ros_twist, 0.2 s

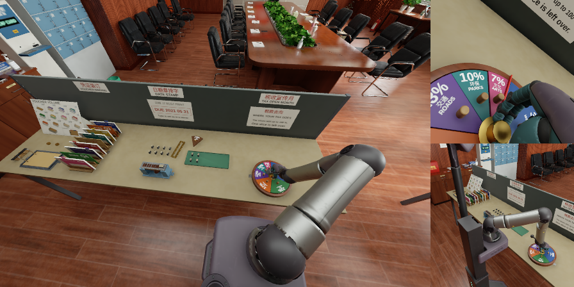R 522 -166 855, -1 2 -100, 100 -4 -1, 24, tips 11 25 124, 24 62 125, 6 64 125, -10 43 56, -22 41 51. Base. Head 8 51. Camera 18 161 1757, 62 9 -78, 14 -99 0

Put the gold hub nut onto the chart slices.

twist: {linear: {x: 0.001, y: -0.005, z: 0.002}, angular: {x: -0.04, y: -0.03, z: -1.70}}
gripper: {position: 0.009}
thumb: {thumb_x: 0.000, thumb_y: 0.000, thumb_z: 0.000}
index: {index_x: 0.000, index_y: 0.000, index_z: 0.000}
middle: {middle_x: 0.000, middle_y: 0.000, middle_z: 0.000}
ring: {ring_x: 0.000, ring_y: 0.000, ring_z: 0.000}
little: {little_x: 0.000, little_y: 0.000, little_z: 0.000}
cmd_vel: {linear: {x: 0.000, y: 0.001}, angular: {z: 0.00}}
head: {pan: 0.00, tilt: 0.00}
